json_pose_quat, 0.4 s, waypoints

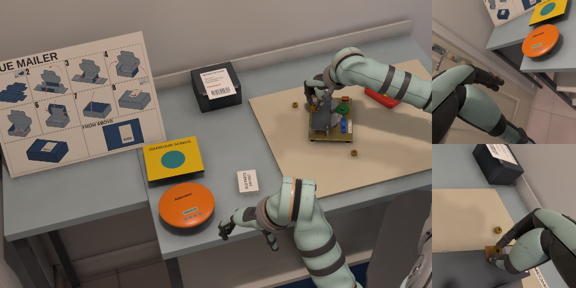R 426 -440 71, 1 1 -100, 89 -46 0, 4, tips 13 28 104, 13 51 105, 6 38 53. L 392 102 193, 0 0 -100, -100 0 0, 81, tips 13 10 103, 18 -89 104, 3 -89 105. Base. Camera 83 775 1222, 33 -62 -71, -92 -39 -8
{"right": {"position": [0.426, -0.440, 0.071], "rotation": [0.001, -0.856, -0.518, -0.004], "gripper": 0.004, "thumb": [0.013, 0.028, 0.104], "index": [0.013, 0.051, 0.105], "middle": [0.006, 0.038, 0.053]}, "left": {"position": [0.392, 0.102, 0.193], "rotation": [0.000, 0.707, -0.707, -0.001], "gripper": 0.081, "thumb": [0.013, 0.010, 0.103], "index": [0.018, -0.089, 0.104], "middle": [0.003, -0.089, 0.105]}, "base": [0.000, 0.000, 0.000]}

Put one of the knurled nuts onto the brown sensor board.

{"right": {"position": [0.424, -0.441, 0.070], "rotation": [0.001, -0.639, -0.769, -0.003], "gripper": 0.008, "thumb": [0.013, 0.024, 0.104], "index": [0.014, 0.053, 0.105]}, "base": [0.000, 0.000, 0.001]}
